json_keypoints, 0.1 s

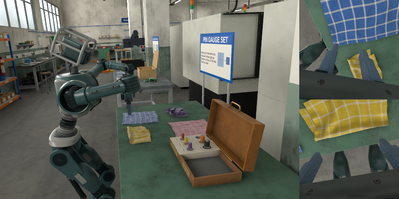R 335 0 178, 0 0 -100, 1 -100 0, 110. L 371 274 208, 0 0 -100, 87 -50 0, 40. Base. Camera 276 -1463 634, 13 96 -26, 99 -15 -5
{"right": {"points": [335.6, -0.3, 298.1, 334.7, 65.0, 178.4, 335.9, -64.6, 177.8]}, "left": {"points": [371.1, 273.3, 328.2, 396.9, 258.8, 208.0, 344.7, 288.9, 208.3]}, "base": [0.0, 0.0, 0.000]}

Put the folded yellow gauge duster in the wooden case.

{"right": {"points": [336.6, -0.4, 298.2, 335.3, 64.8, 178.4, 337.1, -64.9, 178.0]}, "left": {"points": [372.0, 273.0, 327.6, 397.5, 259.0, 207.4, 345.3, 289.1, 207.9]}, "base": [0.0, -0.2, 0.000]}
